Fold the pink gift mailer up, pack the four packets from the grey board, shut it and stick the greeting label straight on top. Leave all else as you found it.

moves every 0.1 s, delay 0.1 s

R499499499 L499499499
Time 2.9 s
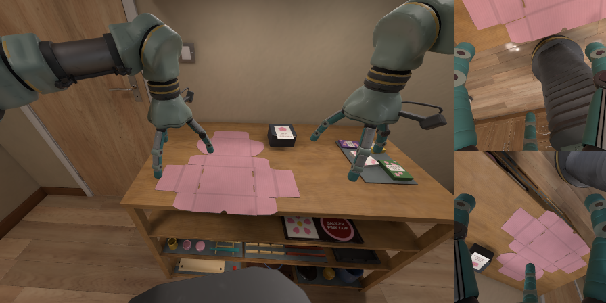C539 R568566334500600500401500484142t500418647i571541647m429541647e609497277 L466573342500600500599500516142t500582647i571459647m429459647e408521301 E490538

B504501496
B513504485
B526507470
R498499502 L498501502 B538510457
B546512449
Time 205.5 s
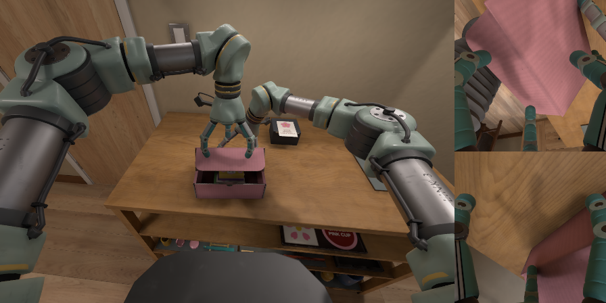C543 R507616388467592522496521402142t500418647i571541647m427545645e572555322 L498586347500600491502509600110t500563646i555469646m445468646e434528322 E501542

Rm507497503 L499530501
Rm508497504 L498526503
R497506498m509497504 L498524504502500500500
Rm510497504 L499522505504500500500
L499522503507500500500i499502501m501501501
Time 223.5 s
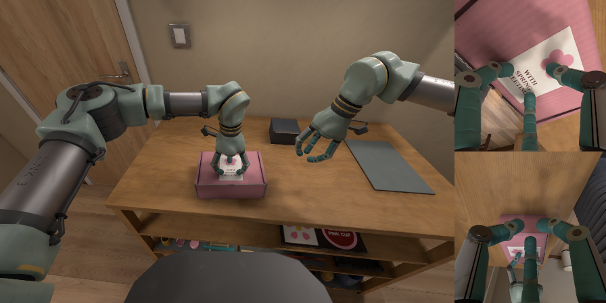C543 R557592349474596505451492413020t500482647i516509647m485509646e618540294 L500611353500600502500498600049t500532646i528483646m472483646e434545326 E501542

L498503498t500510501i506496500m493497500
L498494498t500512501i507496500m492496500
L493486498t500512501i508495500m492496500
L486477499t500511501i504498500m497498500
L473469499t500501500i501500500m501500500
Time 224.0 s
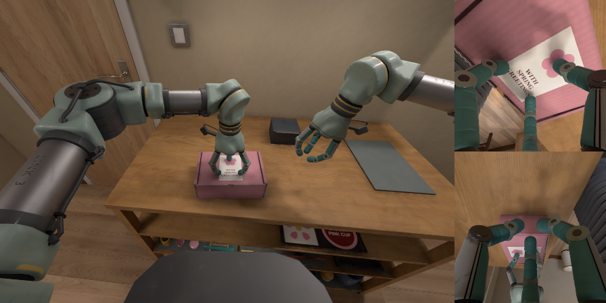C543 R556592348474596505451491413020t500482647i516509647m485509646e618540293 L498609352500600501500499600066t500543647i534479647m464480647e434544325 E501542

L460465498500499499500t500496499i499501500m502501500
L447466498500495497500t500494499m502501500
L438470497499491495500i499501500
L434478496499485493500
L433485495498482491500e431509475
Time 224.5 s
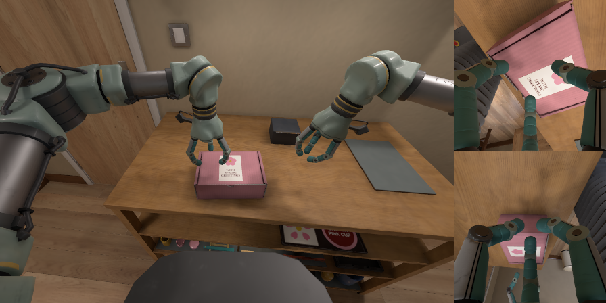C543 R556592348474596505451492413020t500482647i516509647m485509646e618540293 L481597351503600500495500600063t500539646i534480647m466480647e419537321 E501542

L435489494499479490500
L435492494499478489500
L436493494499478489500
L437493494499479489500
L444493494499481490500
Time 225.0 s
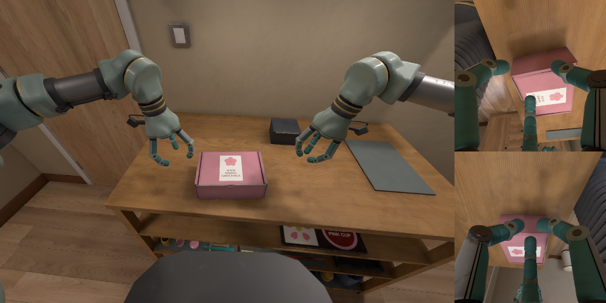C543 R557592348474596505451491413020t500482647i516509647m485509646e619540293 L456593350517599502467504594062t500539646i534480647m466480647e392541309 E501542

L453495495499484492500
L469496496499489495500
hold
hold
hold
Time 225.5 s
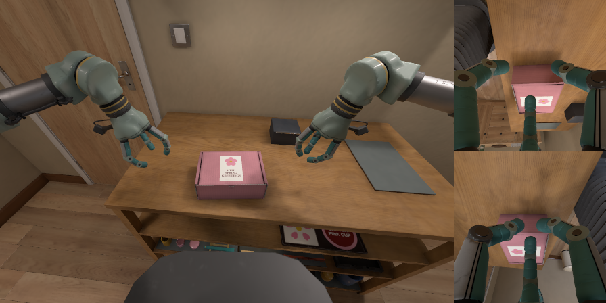C543 R557592348474597505451492413020t500482647i516509647m485509646e619540293 L442592349526597504452509587062t500539646i534480647m466480647e377545297 E501542

hold
hold
hold
hold
hold
